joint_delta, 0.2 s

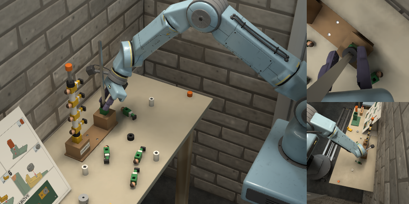R joints -2 54 0 84 44 34 80, 724 98 99, 35 40 -85, 76 -65 1, 33. Torso joints 506. Camera -48 1194 1150, 37 -69 -62, -88 -47 1

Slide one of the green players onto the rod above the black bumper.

R512479499519494510491500
